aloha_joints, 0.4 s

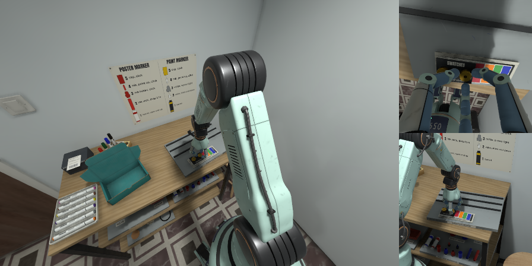R joints 19 27 115 5 31 94, 402 -142 67, 0 0 -100, -44 -90 0, 28, tips 0 -22 147, 19 11 147, -19 11 146. Torso joints 279. Base. Camera 36 159 713, 55 -45 -70, -63 -78 0
[0.324, 0.463, 2.011, 0.080, 0.545, 1.636, 0.20, 0.000, -0.022, 0.147, 0.019, 0.011, 0.147, -0.019, 0.011, 0.146, 0.279, 0.000, 0.000, 0.000]

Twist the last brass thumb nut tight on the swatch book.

[0.323, 0.464, 2.006, 0.074, 0.553, 0.679, 0.20, 0.000, -0.022, 0.147, 0.019, 0.011, 0.147, -0.019, 0.011, 0.147, 0.279, 0.000, 0.000, 0.000]
